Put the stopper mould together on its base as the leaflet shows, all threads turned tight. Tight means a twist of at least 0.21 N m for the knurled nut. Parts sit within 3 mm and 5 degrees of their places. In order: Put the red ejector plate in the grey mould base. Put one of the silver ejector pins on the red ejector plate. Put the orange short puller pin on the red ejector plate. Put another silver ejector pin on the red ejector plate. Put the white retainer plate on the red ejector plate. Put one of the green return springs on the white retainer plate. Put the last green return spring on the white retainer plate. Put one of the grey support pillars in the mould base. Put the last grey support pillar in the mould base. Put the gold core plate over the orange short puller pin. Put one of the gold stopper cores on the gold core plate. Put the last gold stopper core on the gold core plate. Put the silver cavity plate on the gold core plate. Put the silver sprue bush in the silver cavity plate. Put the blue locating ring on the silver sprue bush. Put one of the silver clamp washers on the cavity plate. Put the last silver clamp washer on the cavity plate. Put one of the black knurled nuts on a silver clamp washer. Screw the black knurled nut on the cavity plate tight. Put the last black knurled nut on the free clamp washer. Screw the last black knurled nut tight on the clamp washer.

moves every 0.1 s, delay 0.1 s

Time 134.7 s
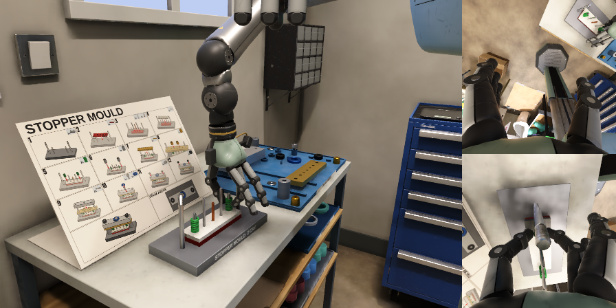C519 R500587433508600499581492442017t500481645i523583643m500517647r477582643e526474486 L510493346500600499516501599126t500576645i523426647m500426647r477426647e543406280

Rt500490499i500513492m500510499r500512493
Rt500490500i500512492m500510500r500511493
Ri500510493m500507500r500509494
Ri500508494r500508494
Rr500507495
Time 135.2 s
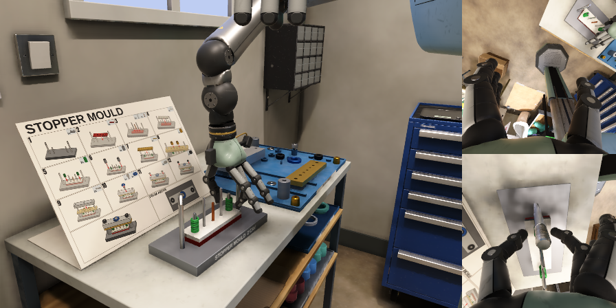C519 R500587433508600499581492442041t500470645i523599632m500529647r477597634e526474486 L510493346500600499516501599126t500576645i523426647m500426647r477426647e543406280

Ri500502498
Rr500502498
hold
R502495500i500503498r500501499
R502488500r500504497
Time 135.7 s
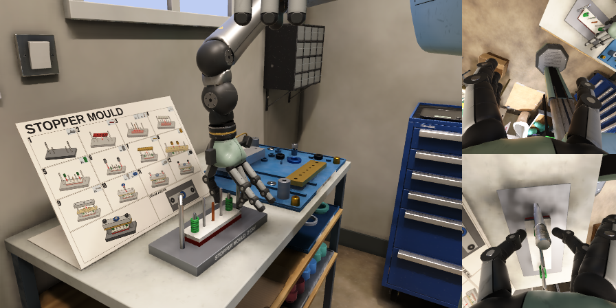C519 R500587433509600499581492442043t500469645i523600631m500530647r477600632e526474486 L510493346500600499516501599126t500576645i523426647m500426647r477426647e543406280

R502476502i500502498
R504463504r500502498e502476512
R510455509e505471518
R519455517500500500500e511471526
R527466525
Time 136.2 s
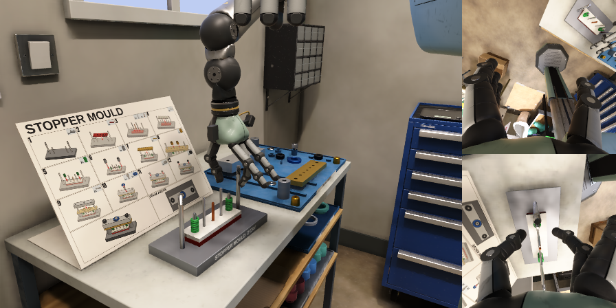C519 R503569435508600499581493442043t500469645i523603629m500530647r477603629e529461495 L510493346500600499516501599126t500576645i523426647m500426647r477426647e543407279

R534485533499500501500
R538502537
R538514537500500501500
R538520535
R537522534500500501500
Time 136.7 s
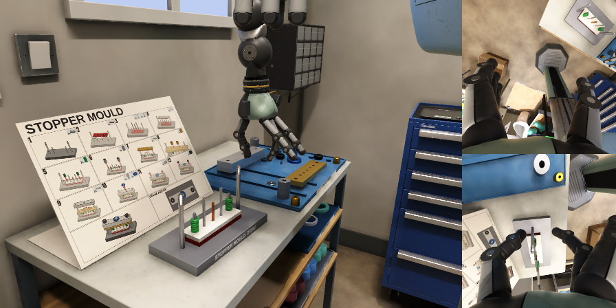C519 R522567453506600498581494442043t500469645i523603629m500530647r477603629e545462516 L511493347500600499516501599126t500576645i523426647m500426647r477426647e543407279

R535522531
R530522526e528509521
R522521519e520508514
R513520511500500501500e511509506
R505515505e504508501
